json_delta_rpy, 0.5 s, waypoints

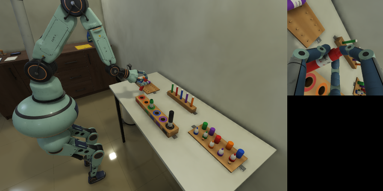R 527 -128 139, 86 -4 -51, 22 -87 44, 20, tips 0 -19 147, 13 8 145, -17 10 146. Base. Camera 103 -866 609, 40 71 -58, 87 -50 -2

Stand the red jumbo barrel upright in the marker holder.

{"arm": {"position": {"x": -39.4, "y": -32.2, "z": 1.0}, "rotation": {"roll": 0.2, "pitch": -21.8, "yaw": 1.9}, "grip": 0.03, "thumb": {"thumb_x": 0.0, "thumb_y": 12.0, "thumb_z": -6.0}, "index": {"index_x": -7.0, "index_y": -4.0, "index_z": -3.5}, "middle": {"middle_x": 12.0, "middle_y": -12.5, "middle_z": -7.0}}, "base": {"forward": 0.1, "left": -0.1, "turn_left": 0.0}}
